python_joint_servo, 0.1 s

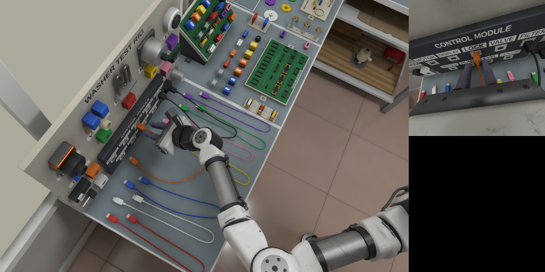R joints -69 87 107 100 -28 -46 101, 887 222 150, 79 22 -57, 27 -96 0, 26. Torso joints 687. Camera 543 465 1095, 21 -34 -92, -72 -69 9
arm.servo_j([-1.208, 1.526, 1.864, 1.741, -0.486, -0.808, 1.771])
arm.gripper.move(0.026)
torso.move(0.687)

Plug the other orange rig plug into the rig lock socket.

arm.servo_j([-1.324, 1.556, 1.865, 1.917, -0.472, -0.868, 1.743])
